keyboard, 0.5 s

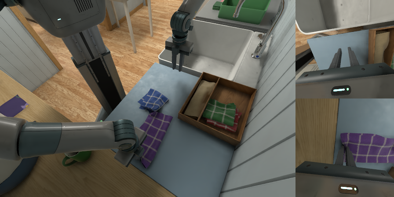R -111 656 174, 2 100 3, 54 -3 84, 9. L 105 588 630, 0 100 -1, 83 -1 -55, 27. Base. Camera 669, -9 81 59, 99 11 0

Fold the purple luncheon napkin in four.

R> d2 w3 x3
